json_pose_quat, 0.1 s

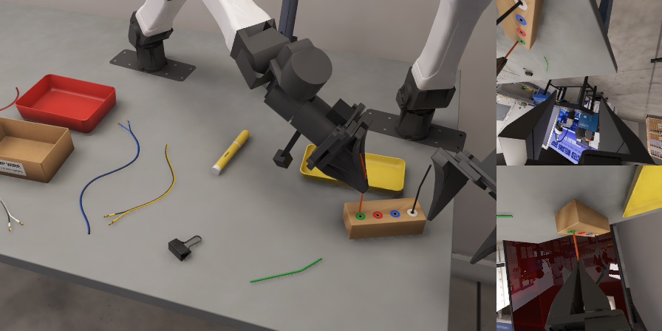R 352 264 95, 9 87 -48, -100 10 0, 2. L 425 407 128, 52 -46 -72, 57 82 -11, 75. Camera 952 354 673, -67 -31 -68, -41 91 -1
{"right": {"position": [0.352, 0.264, 0.095], "rotation": [0.379, -0.578, 0.636, 0.343], "gripper": 0.002}, "left": {"position": [0.425, 0.407, 0.128], "rotation": [0.338, 0.260, 0.891, -0.158], "gripper": 0.075}}

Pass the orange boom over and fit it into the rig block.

{"right": {"rotation": [0.380, -0.580, 0.634, 0.341], "gripper": 0.000}, "left": {"rotation": [0.338, 0.259, 0.891, -0.159]}}
